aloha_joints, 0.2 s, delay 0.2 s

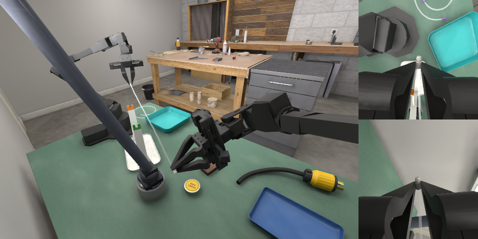R joints 64 -11 124 68 94 -24, -7 -178 251, -92 22 -32, -30 11 95, 8. L joints 37 -46 119 0 108 -74, 148 402 265, -1 0 -100, 93 -36 -1, 7. Camera -142 -383 502, 51 70 -50, 79 -62 -5
[0.648, -0.802, 2.069, 0.004, 1.879, -1.288, 0.11, 1.115, -0.199, 2.172, 1.185, 1.635, -0.416, 0.11]

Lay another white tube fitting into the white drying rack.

[0.723, -0.910, 2.163, 0.010, 1.891, -1.135, 0.00, 1.200, -0.189, 2.266, 1.301, 1.557, -0.503, 0.00]
